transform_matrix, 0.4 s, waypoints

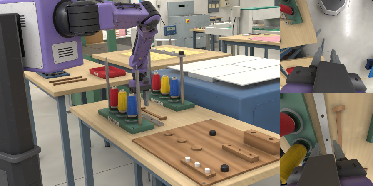R 544 -94 53, 0 0 -100, 91 -41 0, 44. L 361 330 361, 0 0 -100, -70 72 0, 32. Base. Camera -784 -1088 534, 77 58 -25, 59 -81 -6
right matrix: 0.414 0.910 -0.003 0.544 0.910 -0.414 -0.002 -0.094 -0.003 -0.002 -1.000 0.053; gripper: 0.044
left matrix: -0.716 -0.698 0.001 0.361 -0.698 0.716 0.001 0.330 -0.002 0.000 -1.000 0.361; gripper: 0.032
base: 0.000 0.000 0.000

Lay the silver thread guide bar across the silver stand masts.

right matrix: 0.423 0.906 -0.001 0.546 0.906 -0.423 -0.001 -0.095 -0.001 0.000 -1.000 0.004
left matrix: -0.717 -0.697 0.002 0.361 -0.697 0.717 0.002 0.330 -0.003 0.000 -1.000 0.361
